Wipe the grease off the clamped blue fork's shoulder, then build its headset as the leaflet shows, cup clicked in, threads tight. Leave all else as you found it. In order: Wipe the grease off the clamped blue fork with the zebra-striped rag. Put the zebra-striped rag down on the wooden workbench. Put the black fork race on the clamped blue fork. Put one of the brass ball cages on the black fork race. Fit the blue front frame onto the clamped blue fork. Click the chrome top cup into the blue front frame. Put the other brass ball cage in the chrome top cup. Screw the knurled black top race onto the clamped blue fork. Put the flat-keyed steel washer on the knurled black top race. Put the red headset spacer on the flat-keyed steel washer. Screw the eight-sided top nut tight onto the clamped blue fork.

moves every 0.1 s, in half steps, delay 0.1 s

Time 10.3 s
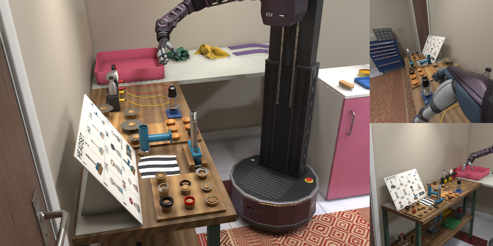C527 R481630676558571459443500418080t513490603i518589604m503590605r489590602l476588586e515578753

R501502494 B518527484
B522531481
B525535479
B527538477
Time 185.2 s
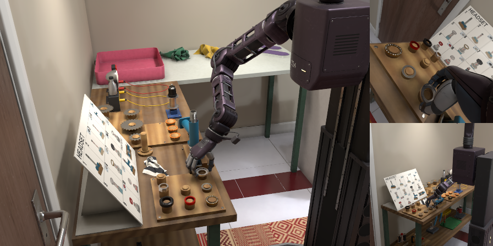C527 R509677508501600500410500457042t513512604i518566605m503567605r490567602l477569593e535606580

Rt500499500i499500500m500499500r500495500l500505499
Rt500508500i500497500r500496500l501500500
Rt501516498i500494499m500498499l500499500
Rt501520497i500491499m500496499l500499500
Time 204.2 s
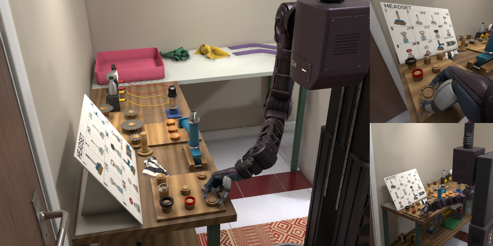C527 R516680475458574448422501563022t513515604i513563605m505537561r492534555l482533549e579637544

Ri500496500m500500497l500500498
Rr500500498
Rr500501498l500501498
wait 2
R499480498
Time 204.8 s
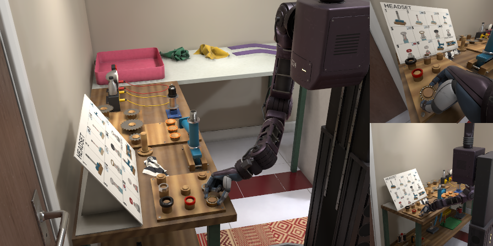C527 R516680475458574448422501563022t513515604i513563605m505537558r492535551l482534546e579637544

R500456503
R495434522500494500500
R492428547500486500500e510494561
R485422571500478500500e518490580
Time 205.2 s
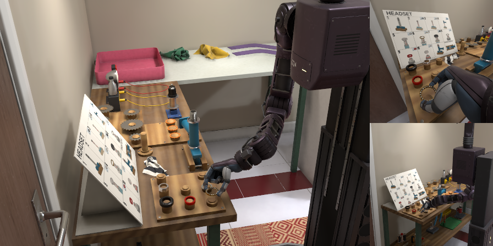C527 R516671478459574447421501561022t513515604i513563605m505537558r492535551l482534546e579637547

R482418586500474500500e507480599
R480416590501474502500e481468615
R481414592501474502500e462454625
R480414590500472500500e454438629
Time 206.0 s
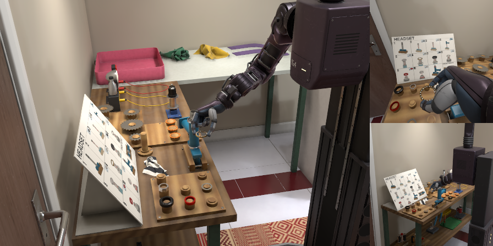C527 R509638512480574436405500531022t513515604i513563605m505537558r492535551l482534546e571619590

R477458613500466500500e485302625
R477478616500466500500
R478492610500468500500
R484508579500474500500
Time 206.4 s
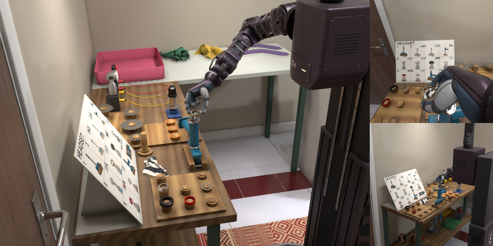C527 R505631533494574433400500509022t513515604i513563605m505537558r492535551l482534546e566585613

R489520550500482500500
R493520521
hold
hold
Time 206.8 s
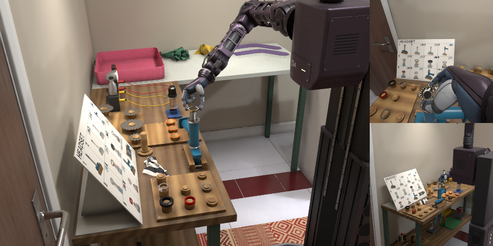C527 R503633542501574433400500499022t513515604i513563605m505537558r492535551l482534546e565570616

hold
R500502497
hold
hold
hold
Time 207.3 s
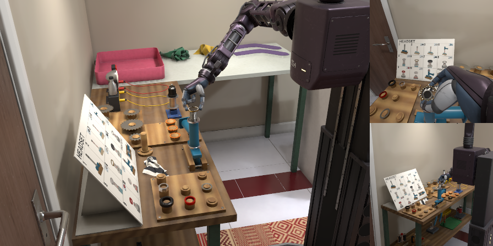C527 R503634542501574433400500499022t513515604i513563605m505537558r492535551l482534546e565570616

R499504496
R499506493
R498510491
R498512494
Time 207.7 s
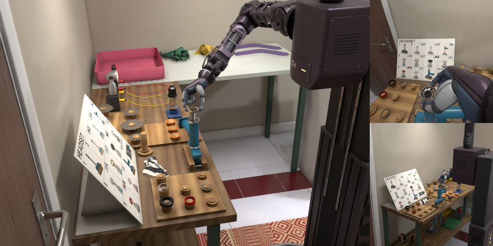C527 R503634542501574433400500499022t513515604i513563605m505537558r492535551l482534546e565571616

R499514496
R499516498
R499516498
R500516497t501504500i500495499
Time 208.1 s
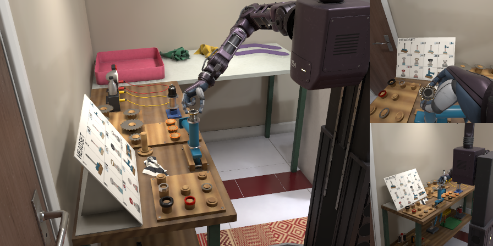C527 R503636542501574433400500499022t513515604i513563605m505537558r492535551l482534546e565574616

R500514497
R500514497
R499514498
R500516497
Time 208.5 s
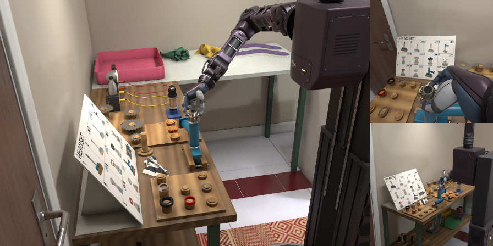C527 R503639542501574433400500499022t513514605i512562605m505537558r492535551l482534546e566576615

R500516497
R500514497
R499510498
hold
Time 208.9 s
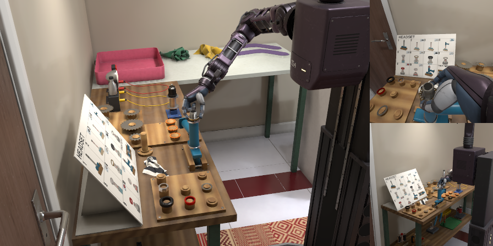C527 R503641541501574433400500499022t513514605i512562605m505537558r492535551l482534546e566579615

R499504498
hold
hold
hold
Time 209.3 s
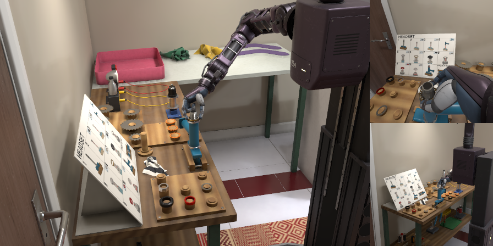C527 R503642542501574433400500499022t513514605i512562605m505537558r492535551l482534546e566579615

Rt500504500i501497500
Rt500501500i500499500
Rt500499500i500501500
Rt500497500i500503500
Rt500496500i500503500
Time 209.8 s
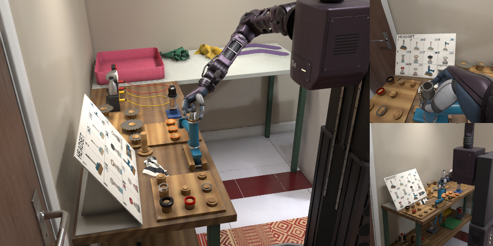C527 R503642542501574433400500499023t513514605i512563605m505537558r492535551l482534546e566579615

Rt500497500
Rt500499500i500502500m500500502r500500502l500500501
Rm500500503
Rm500500504l500500502
R502498499r500500502
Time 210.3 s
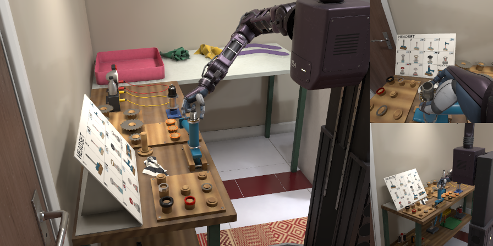C527 R503642542501574433400500499028t513511605i512566605m505536559r492535552l482534547e566579615

R502494499t499506500i500495500m500500502r500499503l501499503
hold
R500498497t500505500i501495500
Rt501505499i501496499
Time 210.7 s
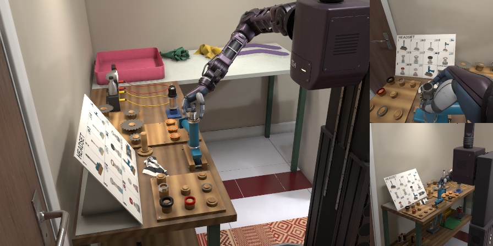C527 R503641542501574433400500499022t512515605i512563605m505536562r492534555l482533550e566578615

Rt502516497i502485497m500500498r500500498l500500499
Rt500506499i500495499m500500499r500500499l500500499
Rt501513497i501488497m500500498r500500498l500500498
Rt499494501i499505501m500500501r500500501l500500501
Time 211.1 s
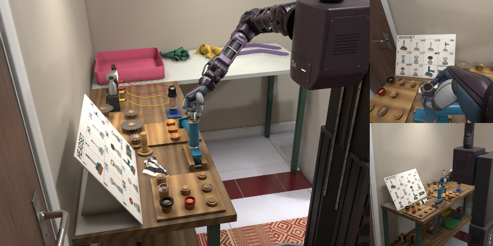C527 R503641542501574433400500499010t513523604i514556604m505536561r492534555l482533549e566578615

Rt499493501i499506501
Rt499492501i499507501
Rt500497500i500503500
Ri500499500
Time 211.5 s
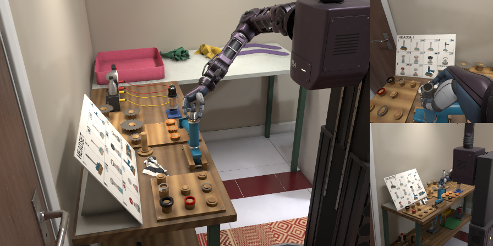C527 R503641542501574433400500499019t512518605i513561605m505536562r492534555l482533550e566578615

Rt500501500
R499504498t500501500i500499500
hold
R498504497
R499504496
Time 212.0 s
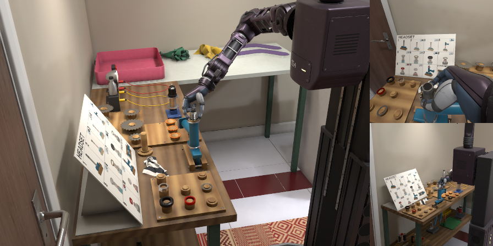C527 R503641542501574433400500499018t512518605i513561605m505536562r492534555l482533550e566579615

hold
R503504498
hold
R503504500
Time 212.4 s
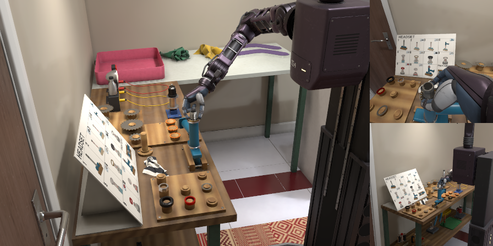C527 R503641541501574433400500499018t513518605i513561605m505536562r492534555l482533550e566579615

hold
R498504501
hold
R497502500i499499500
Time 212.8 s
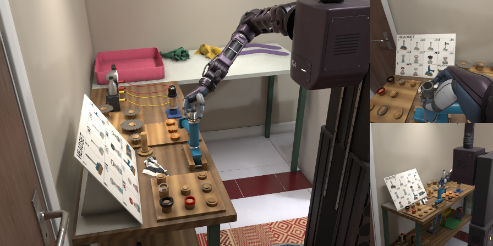C527 R503642542501574433400500499018t513518605i513561605m505536562r492534555l482533550e566579615

R496504498t500501500
R498504497
hold
R502502496
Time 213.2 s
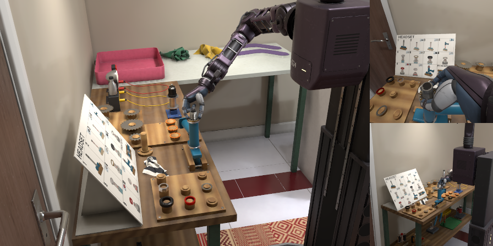C527 R503642542501574433400500499018t513517605i513560605m505536562r492534555l482533550e566579615

hold
hold
hold
R500486516t499488500i499514500
R499472534t499484500i499517500
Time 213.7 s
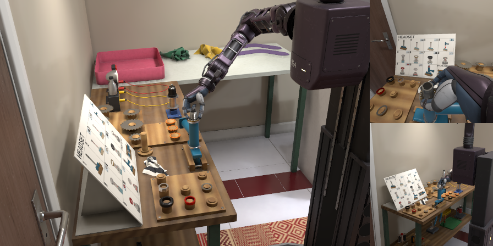C527 R503641542501574433400500499018t513518605i512560605m505536562r492534555l482533550e566579615

R500470538t500487500i500513500
R500480526t501495500i501503500
R500488513t501500500i501498500
R499492511499500498500
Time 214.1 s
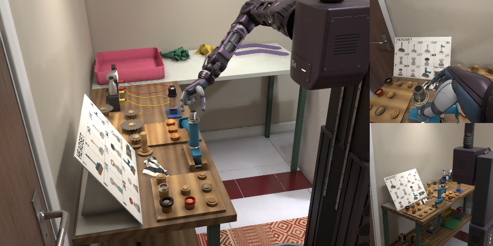C527 R503637548501574433400500499040t512504605i512576605m505536562r492534555l482533550e566568617

R500492513
R500496510500500500500e518500503
hold
hold
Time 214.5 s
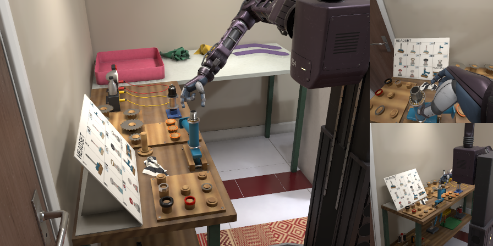C527 R503634551502574433400501499038t513504605i513574605m505536562r492534555l482533550e568566617

hold
hold
hold
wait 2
R499506496
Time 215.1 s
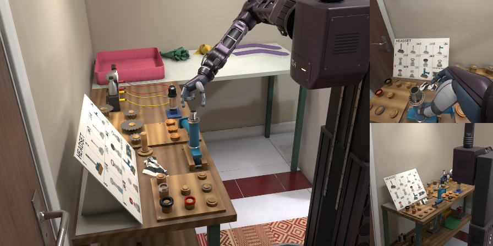C527 R503634551501574433400501499038t513504605i513574605m505536562r492534555l482533550e569567617

hold
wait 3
Rt500499500i500502500m500500502
Rt499495500i502506500m499502515r500499508l500499503
Rt500490500i504511500m498518534r499502526l501498516
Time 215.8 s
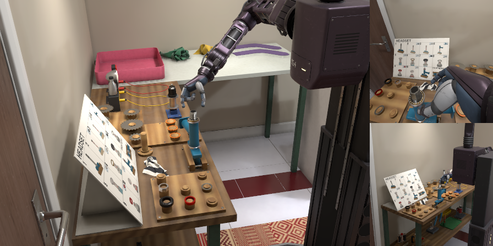C527 R503634551501574433400501499038t513504605i513574605m505536562r492534555l482533550e569567617

Rt500487499i505513499m498538539r497532545l498515536
Rt500490498m499546527r497553537l494545536
Rr499546520l492553519
Rm500521500r501525502l496536501
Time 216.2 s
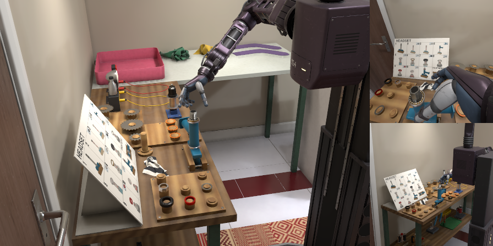C527 R503634551501574433400501499068t513493604i517587605m503561602r490547595l482537579e569567617

Rr500513498l500516494
Rm500505499l501508496
Rl500504498
Rl500502499
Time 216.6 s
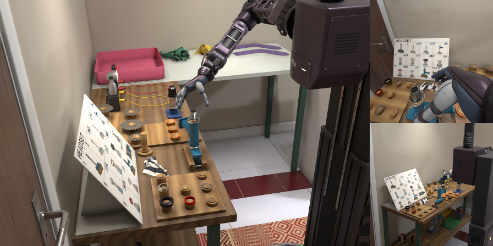C527 R503634551501574433400501499080t512490603i518589604m503589605r489588602l477585587e569567617

Rt500505501i500497501m500496500r500496500l500498501
R498504488503500500500t500515501i500488501m500487500r500487500l500492504
R495504481504498502500m500487500
R491500479505498503500t500506500i500489499m500489500r500489500
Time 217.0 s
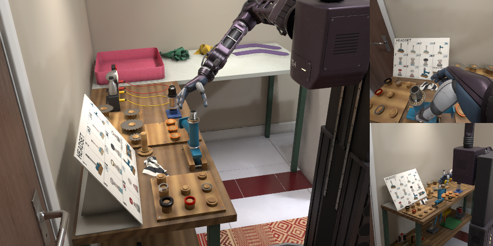C527 R503635551501574433400501499076t512495604i518584606m503585605r489585602l476584588e568567617

R489502480506498501500t500503500i500497499r500495500e492508496
R493504478506498501500t500504500m500499500l500496501
R494502474506496501500t500502500i500499500m500499500
R491502463507496502500
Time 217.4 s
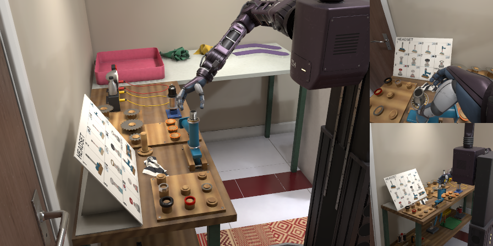C527 R502635547502577436400500497057t513505604i518575605m503574605r489574602l476577591e567570616

R483502440514492502500l501498501
R476502412521488504500
R470504388525484506500
R467512378529484508500l500501500
